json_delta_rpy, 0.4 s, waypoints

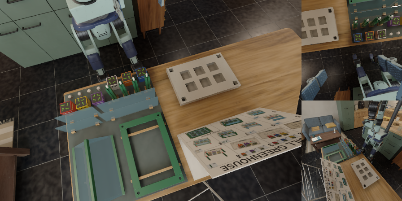R 405 152 326, 0 0 -100, 0 -100 0, 138. Base. Camera 860 -5 673, -36 12 -93, 42 91 -4

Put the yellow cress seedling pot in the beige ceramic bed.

{"arm": {"position": {"x": 0.1, "y": 0.1, "z": -0.1}, "rotation": {"roll": -0.1, "pitch": 0.0, "yaw": 0.0}}, "base": {"forward": 61.9, "left": 59.5, "turn_left": -3.7}}
